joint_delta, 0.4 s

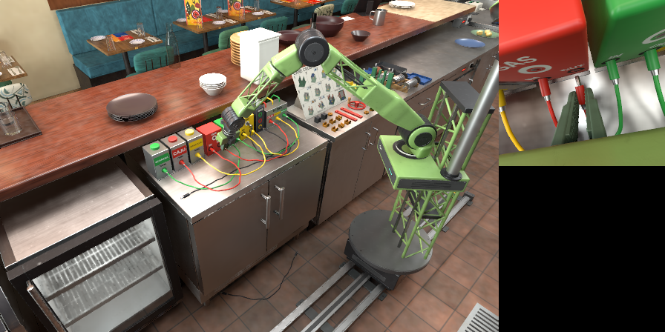R joints -5 49 91 -37 31 82, 1007 15 905, 27 -28 -92, -72 -70 0, 12. Torso joints 656. Base. Camera 760 1443 1913, 6 -79 -61, -100 -7 -1

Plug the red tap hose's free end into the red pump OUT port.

R503503494504502493488 B500500500
